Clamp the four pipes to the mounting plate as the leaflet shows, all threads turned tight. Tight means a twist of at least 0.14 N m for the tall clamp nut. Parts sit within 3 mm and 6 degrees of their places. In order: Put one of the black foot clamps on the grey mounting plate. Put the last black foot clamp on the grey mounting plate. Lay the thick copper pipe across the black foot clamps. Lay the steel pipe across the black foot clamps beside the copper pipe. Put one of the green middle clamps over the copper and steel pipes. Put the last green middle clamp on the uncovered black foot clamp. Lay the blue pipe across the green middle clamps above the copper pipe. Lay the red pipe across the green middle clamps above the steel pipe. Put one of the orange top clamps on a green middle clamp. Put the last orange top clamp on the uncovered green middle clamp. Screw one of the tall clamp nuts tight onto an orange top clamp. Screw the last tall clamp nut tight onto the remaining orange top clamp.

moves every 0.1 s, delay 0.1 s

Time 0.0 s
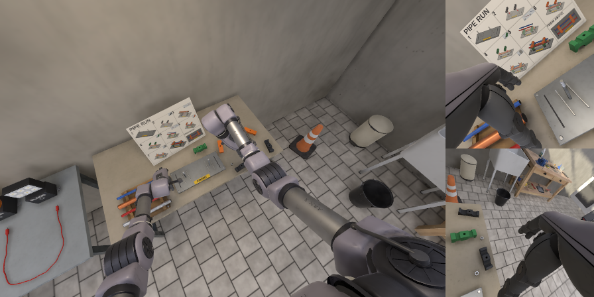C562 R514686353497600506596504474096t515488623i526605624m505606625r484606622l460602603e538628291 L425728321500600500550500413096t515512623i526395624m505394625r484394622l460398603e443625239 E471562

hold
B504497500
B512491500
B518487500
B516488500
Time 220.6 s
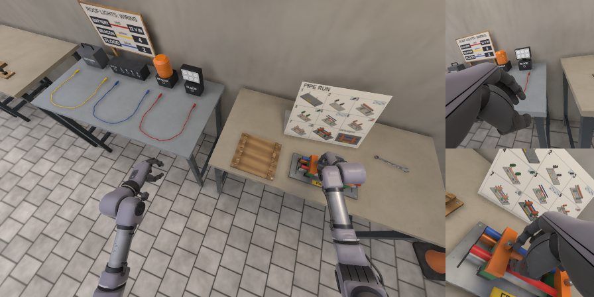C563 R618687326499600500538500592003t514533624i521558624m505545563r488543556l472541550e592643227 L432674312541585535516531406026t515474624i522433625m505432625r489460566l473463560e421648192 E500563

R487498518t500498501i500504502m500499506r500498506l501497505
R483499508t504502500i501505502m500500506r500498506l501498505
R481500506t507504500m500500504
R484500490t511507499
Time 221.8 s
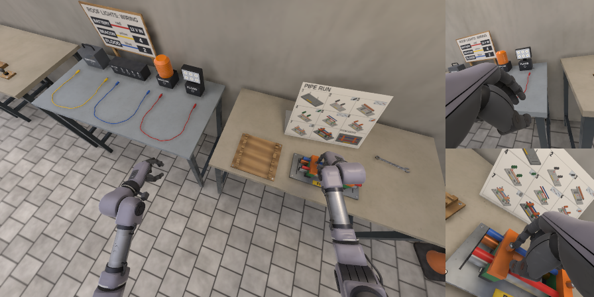C563 R619687326500600500538500593008t515530624i522563626m505544573r489541565l473538558e592643226 L433674312541584535516531406026t515474624i522433625m505432625r489460566l473463560e421648192 E500563

R485499519i500501500m500500501
R484500508r500500501
R481500505t507505499
R484500491t510508499
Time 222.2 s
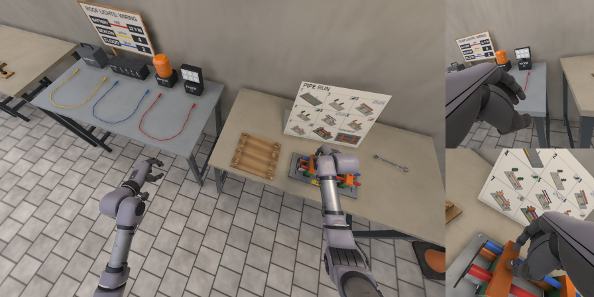C563 R614687332500600499538501593015t507523625i522562625m505544574r489540566l473537559e586644231 L433674312541584535516531406026t515474624i522433625m505432625r489460566l473463560e421648192 E500563

R494499474t509512498
R507501470t502504499
R513501482t498499500
R518500492
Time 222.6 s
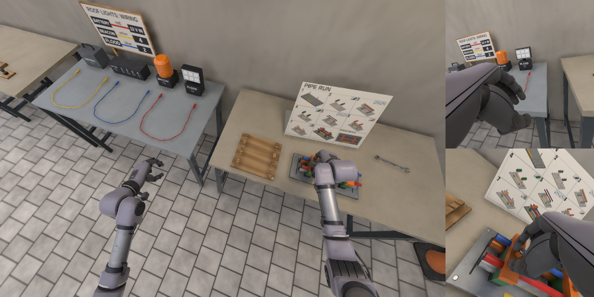C563 R612687325499600501538499593007t517533624i522566626m505544574r489540566l473537559e590645221 L432674312541585535516531406026t515474624i522433625m505432625r489460566l473463560e421649192 E500563

R522500494i499495499
R519501508
R505502527i499489498
R491500531500500500500i500498500
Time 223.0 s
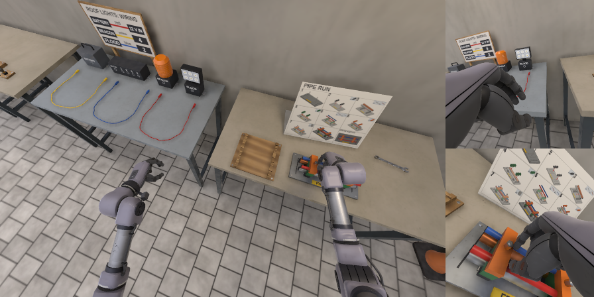C563 R618687326500600500538500592007t515531624i522562625m505544574r489540566l473537559e592643227 L433674312541584535516531406026t515474624i522433625m505432625r489460566l473463560e421648192 E500563

R487499518i500501500
R484500508
R481500506t507506500
R485499491t509509499
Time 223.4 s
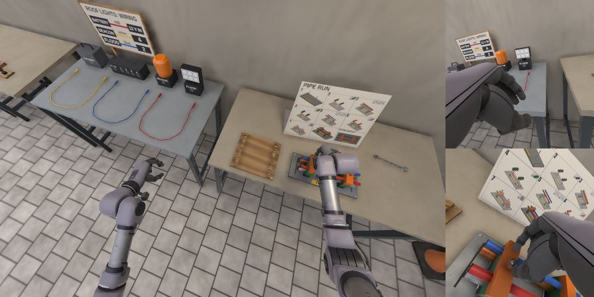C563 R614687332500600499538501593016t508522625i522562625m505544574r489540566l473537559e586644231 L433674312541584535516531406026t515474624i522433625m505432625r489460566l473463560e421648192 E500563

R495499473t508512499
R507501470t501503499
R513501483t498499500
R518500492i500498500
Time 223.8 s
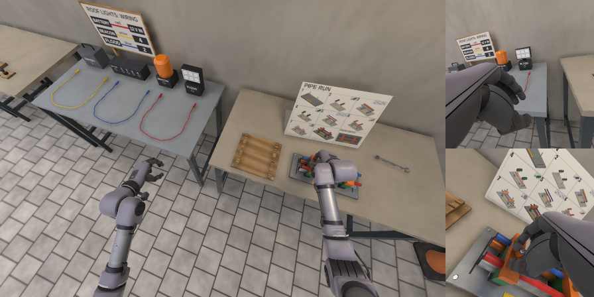C563 R612687325499600500538500593006t518533624i522565626m505544574r489540566l473537559e589645222 L432674312541584535516531406026t515474624i522433625m505432625r489460566l473463560e421648192 E500563

R522500492
R519501499i499493499
R507502510i499488498
R497500515t500499500i500497499
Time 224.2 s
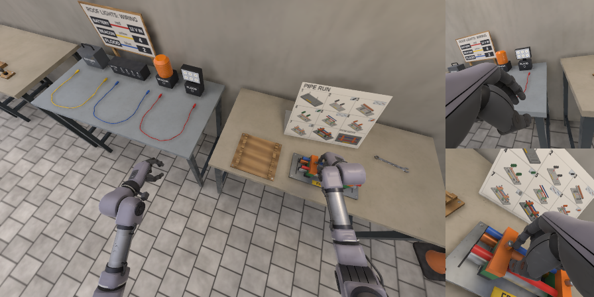C563 R618687324500600500538500593007t515531624i522563626m505544574r489540566l473537559e593643223 L433674312541584535516531406026t515474624i522433625m505432625r489460566l473463560e421648192 E500563

Ri500501500
hold
hold
R500500509
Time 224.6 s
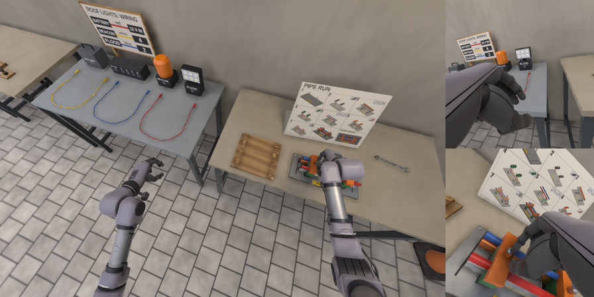C563 R618687327500600500538500593007t515530624i522562626m505544574r489540566l473537559e592643225 L432674312541584535516531406026t515474624i522433625m505432625r489460566l473463560e421649192 E500563

R500500517
R495500517
R488500511
R483500508t503504500
